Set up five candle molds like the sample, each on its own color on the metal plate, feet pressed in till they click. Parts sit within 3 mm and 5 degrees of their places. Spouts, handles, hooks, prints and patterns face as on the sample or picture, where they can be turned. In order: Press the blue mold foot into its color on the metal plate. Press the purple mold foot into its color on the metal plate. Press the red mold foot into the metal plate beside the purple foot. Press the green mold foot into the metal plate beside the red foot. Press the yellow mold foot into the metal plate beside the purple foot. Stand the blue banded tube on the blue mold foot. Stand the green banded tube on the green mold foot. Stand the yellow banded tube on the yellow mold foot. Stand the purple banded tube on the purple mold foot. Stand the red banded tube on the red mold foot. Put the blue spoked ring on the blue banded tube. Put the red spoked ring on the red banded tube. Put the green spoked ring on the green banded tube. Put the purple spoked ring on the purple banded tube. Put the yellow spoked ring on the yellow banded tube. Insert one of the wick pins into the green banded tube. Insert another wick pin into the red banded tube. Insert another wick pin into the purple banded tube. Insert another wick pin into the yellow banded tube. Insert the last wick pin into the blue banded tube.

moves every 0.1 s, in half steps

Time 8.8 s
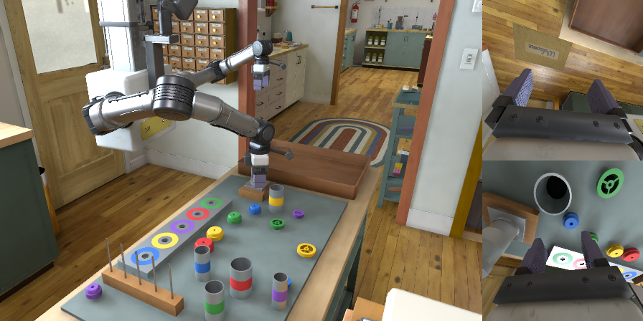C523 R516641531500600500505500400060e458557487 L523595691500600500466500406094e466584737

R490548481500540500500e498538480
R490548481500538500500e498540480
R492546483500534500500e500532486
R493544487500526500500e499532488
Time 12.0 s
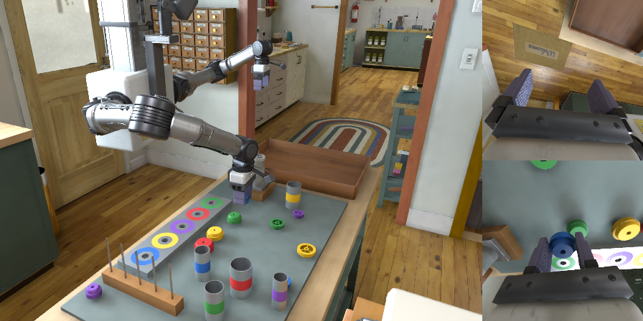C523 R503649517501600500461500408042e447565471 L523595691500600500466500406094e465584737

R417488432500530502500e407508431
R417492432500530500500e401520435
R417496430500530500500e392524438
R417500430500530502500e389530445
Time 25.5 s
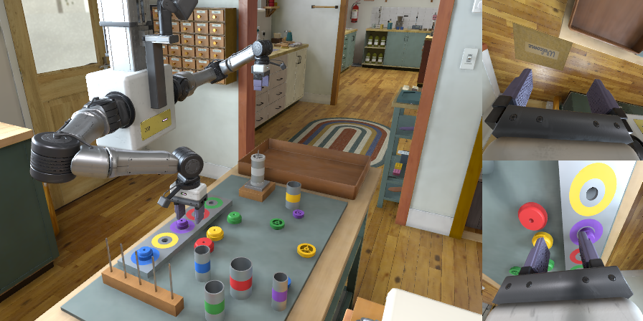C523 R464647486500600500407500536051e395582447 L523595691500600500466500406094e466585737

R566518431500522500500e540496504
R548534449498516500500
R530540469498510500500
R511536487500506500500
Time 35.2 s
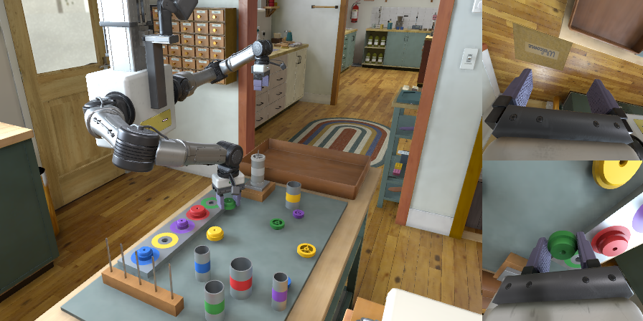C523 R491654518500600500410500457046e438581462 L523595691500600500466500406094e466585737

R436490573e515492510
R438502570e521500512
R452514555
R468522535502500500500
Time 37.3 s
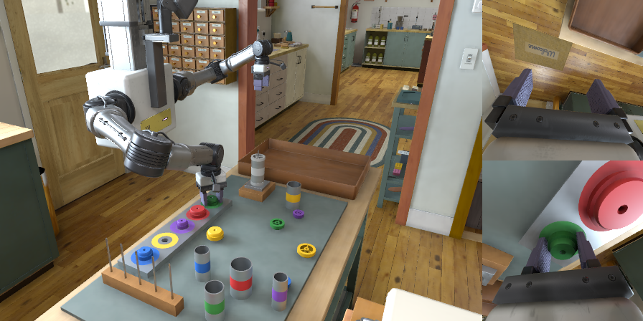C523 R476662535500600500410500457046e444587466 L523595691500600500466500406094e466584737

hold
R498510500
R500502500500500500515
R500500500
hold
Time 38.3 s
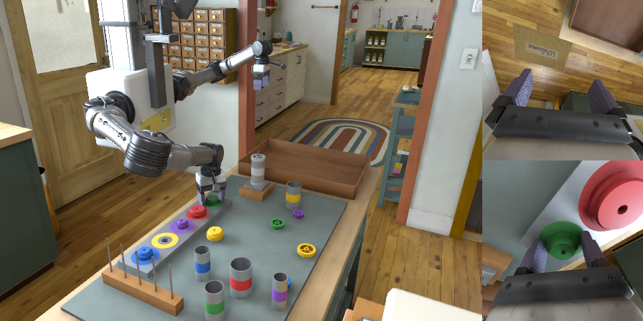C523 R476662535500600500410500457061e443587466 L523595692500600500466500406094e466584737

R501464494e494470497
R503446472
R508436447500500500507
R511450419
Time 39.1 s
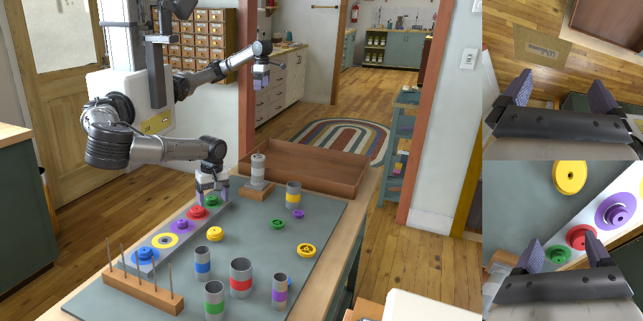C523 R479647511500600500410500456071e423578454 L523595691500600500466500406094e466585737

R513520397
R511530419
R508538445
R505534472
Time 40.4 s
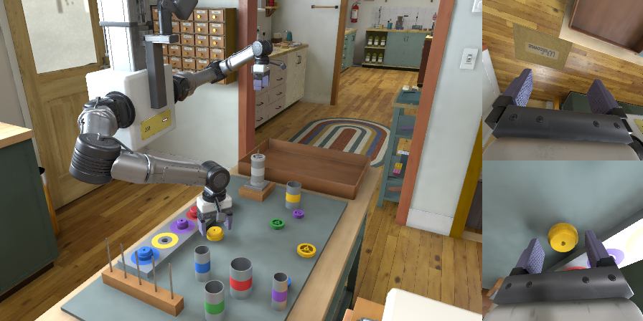C523 R482660490500600500410500456071e416585452 L523595692500600500466500406094e466585737

R500526500
R500514500
R500506500
hold
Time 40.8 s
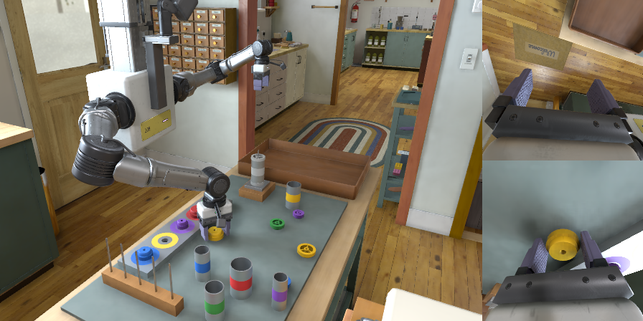C523 R482665490500600500410500456058e417586452 L523595692500600500466500406094e466585737

hold
hold
hold
hold
R500482500
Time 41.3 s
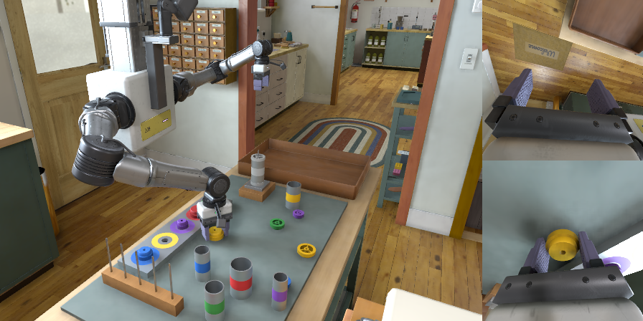C523 R482665490500600500410500456052e417586452 L523595692500600500466500406094e466585737

R494464497
R469448491
R437446483
R410458476
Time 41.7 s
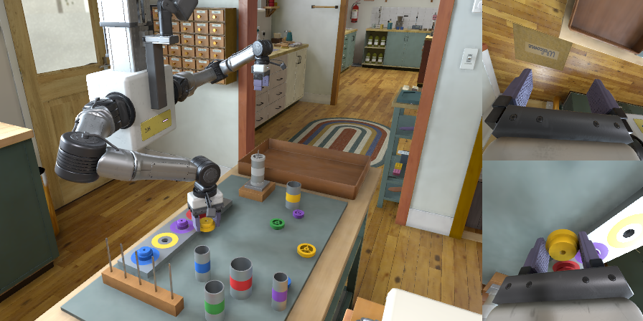C523 R474654487501600500410500456052e408583450 L523595692500600500466500406094e466585737

R398476473
R394492472e380506491
R396500472
R416512477
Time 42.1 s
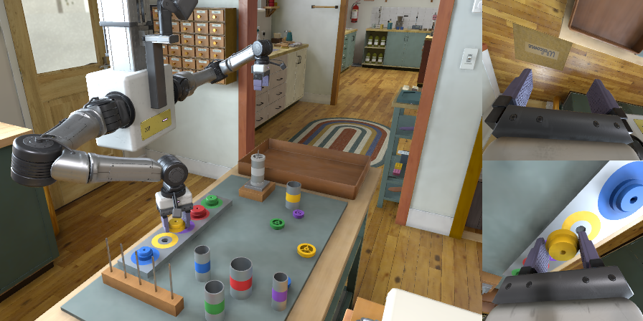C523 R452652481501600500410501456052e383584447 L523595691500600500466500406094e466585737

R437520483
R467522490
R488518497
R500512498
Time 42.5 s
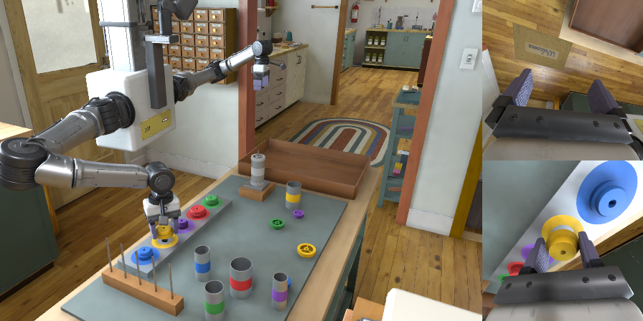C523 R446657479500600500410500456052e374587448 L523595692500600500466500406094e466585737

hold
R500502500
hold
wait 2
R500506500
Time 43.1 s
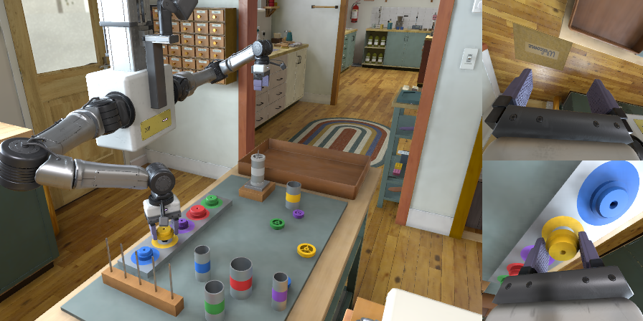C523 R446657479500600500410500456052e374587448 L523595692500600500466500406094e466585737

R498514502502500500500
R498516502
R500516500
R502516500
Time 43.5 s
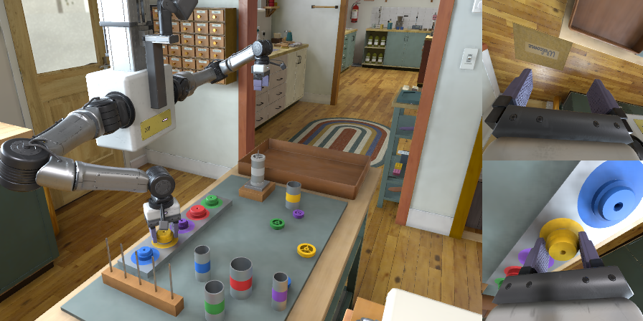C523 R445660479500600501410500456052e375587448 L523595692500600500466500406094e466585737

R500518500
R500516500
R500516500
R500518502
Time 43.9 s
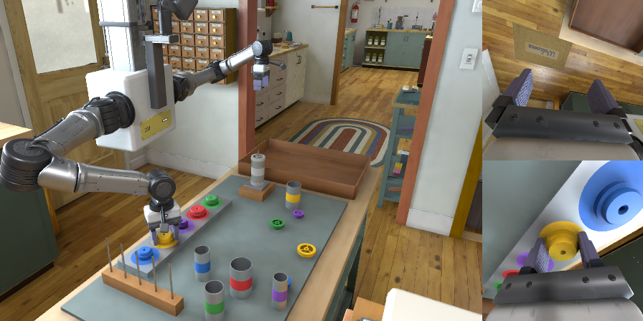C523 R446662479500600500410500456052e376588448 L523595691500600500466500406094e466585737

hold
hold
R500508500
R500502500500500500515
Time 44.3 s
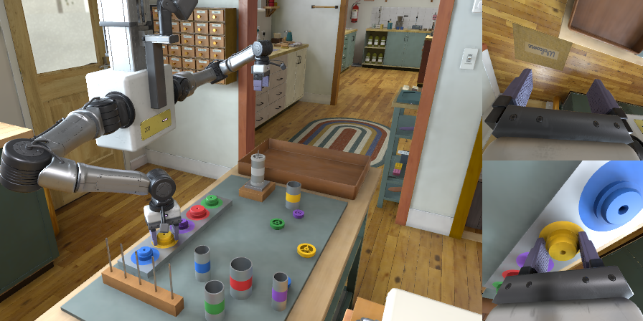C523 R446662479500600500410500456052e376588448 L523595691500600500466500406094e466585737

R500500500
hold
hold
hold
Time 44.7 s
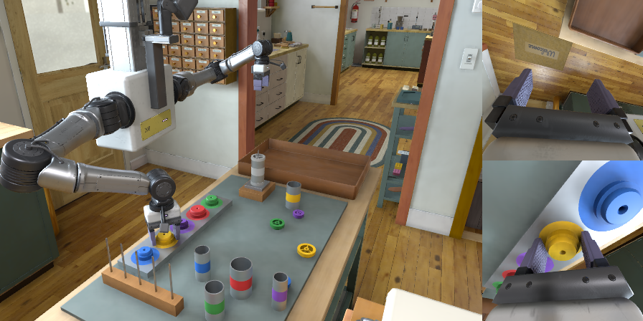C523 R446662479500600500410500456060e376588448 L523595691500600500466500406094e466585737

hold
R500496500
R500482500
R504466496
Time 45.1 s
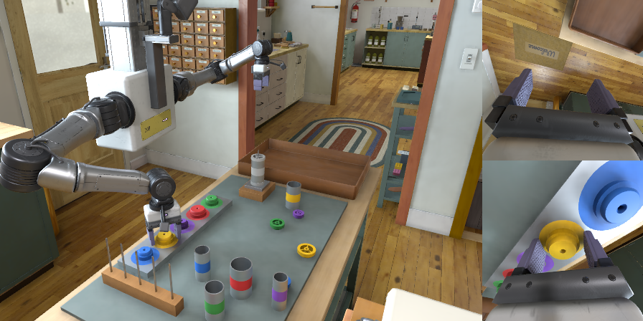C523 R446661479500600500410500456067e375588448 L523595692500600500466500406094e466585737

R518448480
R537438460500500500494
R555442442
R566454431500500500491e539478496
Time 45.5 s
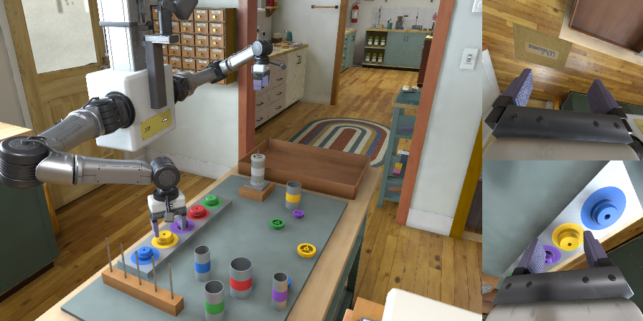C523 R453649472500600500410500456062e376585448 L523595691500600500466500406094e466585737

R570462427e551472498
R571464425500500500500e555474498
R571468423e561486499
R571474425e560486501
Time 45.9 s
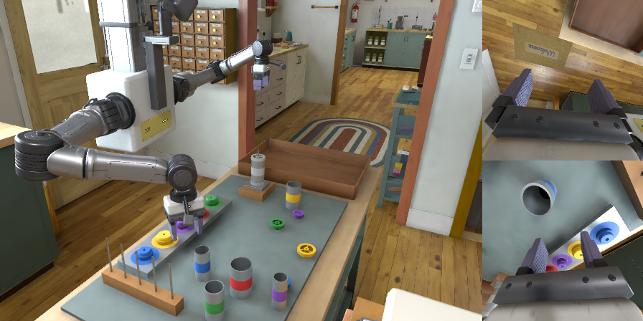C523 R466642458500600501410500456058e388580447 L523595691500600500466500406094e466584737

R559490438e558490502
R545502453e546496503
R525512475
R509516491
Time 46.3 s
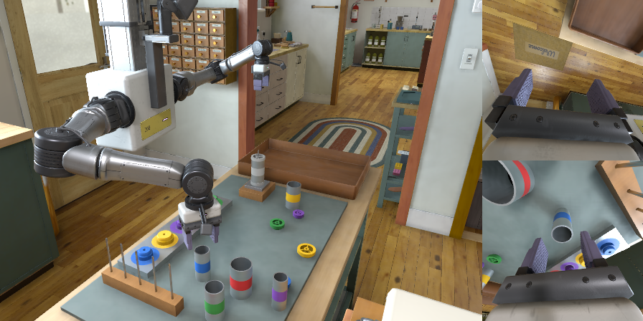C523 R478640446500600501410500456058e397579448 L523595691500600500466500406094e466584737

R500512498
R498508500
hold
hold
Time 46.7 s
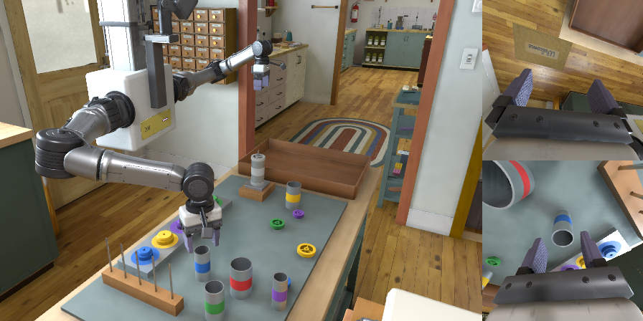C523 R478642446500600500410500456058e398580448 L523595691500600500466500406094e466585737

R500500500
hold
R500502500
R500514500
R500526500
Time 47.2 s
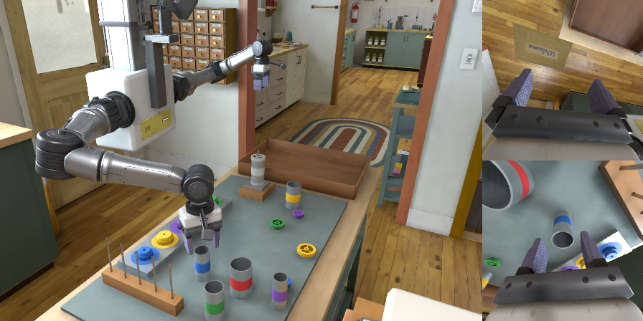C523 R478644446500600500410500456058e398580448 L523595691500600500466500406094e466585737

R500536500
R500538500500500500477
R500532500
R500518500
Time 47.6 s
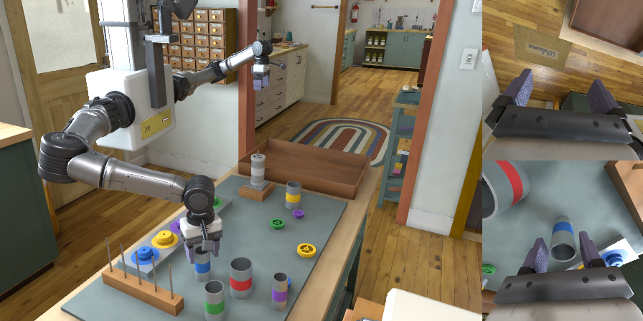C523 R478651446500600500410500456054e399582448 L523595692500600500466500406094e466585737

R500508500
hold
hold
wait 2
R500486500
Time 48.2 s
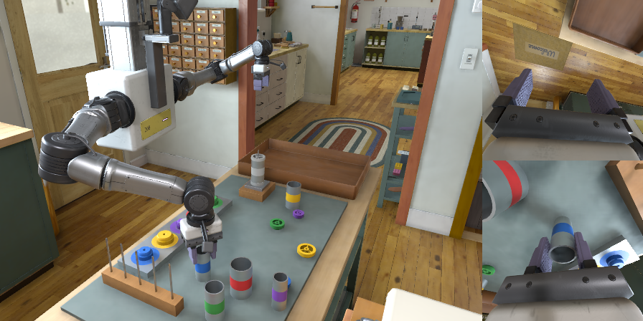C523 R478651446500600500410500456040e399583448 L523595691500600500466500406094e466585737

R496470502
R471456511
R439452521
R418456529
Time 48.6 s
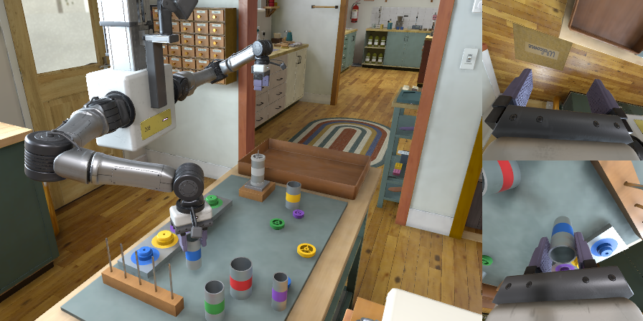C523 R469642449500600500410500456040e391581447 L523595691500600500466500406094e466585737

R410464532
R406472534
R406476534
R406482534
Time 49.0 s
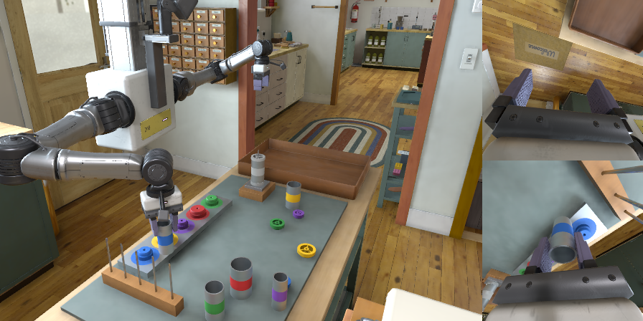C523 R450636456500600500410500456040e371584449 L523595692500600500466500406094e466585737

R410488532
R427498526e427526524
R448508518e449526521
R475512509
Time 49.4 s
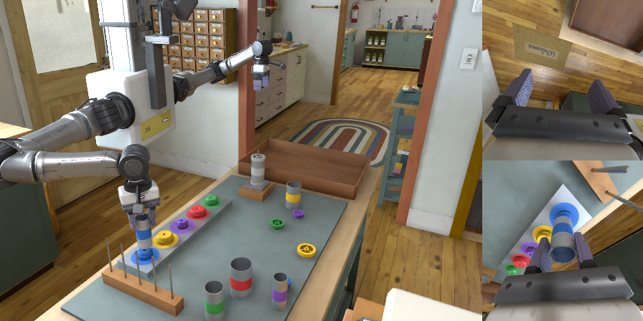C523 R436637460500600500410500456040e355589453 L523595692500600500466500406094e466585737

R492512503
R500512500
hold
hold
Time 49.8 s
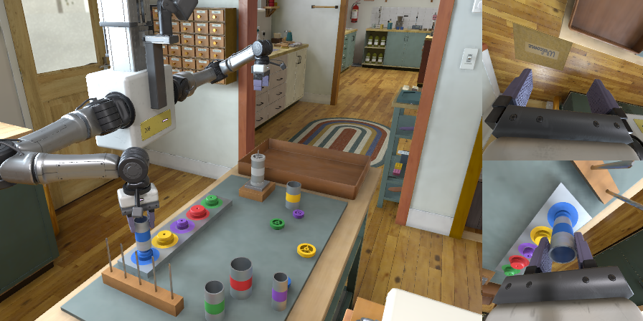C523 R436638461500600500410500456040e354590453 L523595692500600500466500406094e466585737

hold
R500506500
R500514500
R500516500
R500516500
